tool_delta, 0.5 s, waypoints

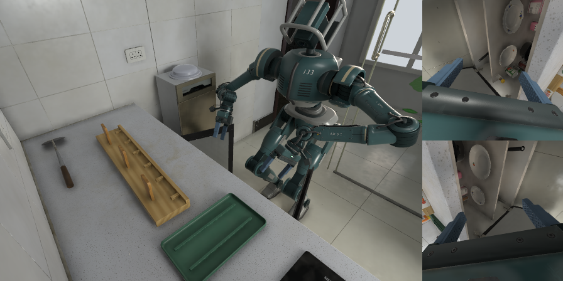R 17 687 997, -28 77 -57, 31 64 71, 110. L 235 702 741, -57 80 -19, -75 -60 -27, 110. Base. Camera 1057, -2 58 81, 100 3 0

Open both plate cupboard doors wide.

R521524500495503508500 L500500500 B500500500
